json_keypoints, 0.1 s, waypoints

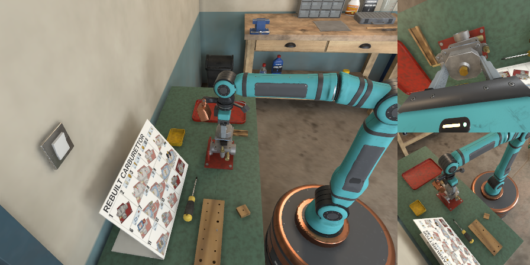R 593 69 162, 0 0 -100, -22 98 0, 70. Camera 338 846 871, 33 -67 -66, -91 -41 -4
{"arm": {"points": [592.8, 68.5, 282.0, 602.5, 25.2, 161.8, 583.1, 112.9, 162.2]}}

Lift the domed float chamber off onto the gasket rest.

{"arm": {"points": [581.8, -29.9, 302.0, 556.2, -64.4, 182.0, 607.2, 4.6, 181.9]}}
